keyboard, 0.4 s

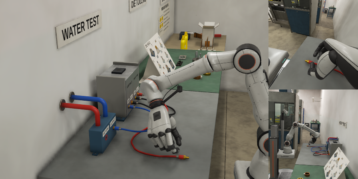R 172 734 1234, 47 87 -12, -26 1 -96, 15, tips 24 41 154, 24 93 156, 9 62 106, -14 57 94, -30 55 84. Base. Camera 777, -1 35 94, 100 2 0

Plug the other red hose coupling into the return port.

> d1 f12 s6 q2 x1
